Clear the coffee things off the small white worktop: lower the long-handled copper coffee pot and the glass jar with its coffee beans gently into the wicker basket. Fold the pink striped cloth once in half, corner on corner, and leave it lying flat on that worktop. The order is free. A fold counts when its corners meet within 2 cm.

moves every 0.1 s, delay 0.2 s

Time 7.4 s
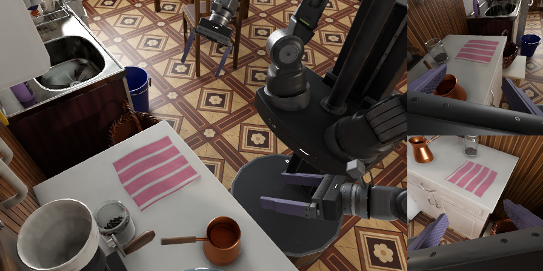C551 R499654447462563433408474528110e602576485 L543653335420546539557537573110e646572356

hold
R499500500
R495499500501500501500
R488499500502501502500e492496498
R481499500503502503500e486493497
R473500499504502504500e480491497
R466499498505503505500e475491496
R459500495506503506500e470490496
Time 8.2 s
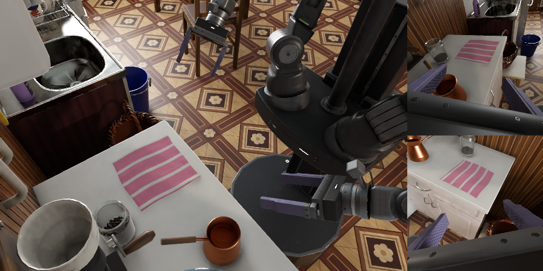C551 R494654447459564435409471529110e598574484 L543653335420546539557537573110e646572356

R454501491506503507500e465490496
R450502486506503507500e461492496
R447503481505504507500e457495496
R446506475504504507500e453497496
R448509470503504507500e451501497
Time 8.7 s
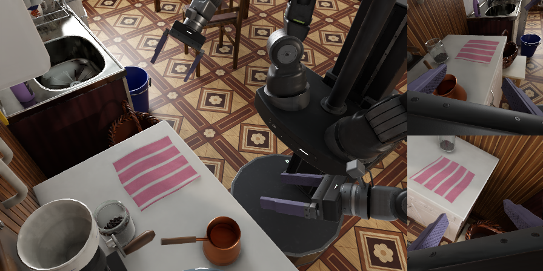C551 R471654443450566444414459529110e579569482 L543653335420546539557537573110e646572356

R451511465502505506500e449505499
R456514462500506504500e449509500
R461516459499507501500
R468518459497508499500
R475518458496508497500e453523502
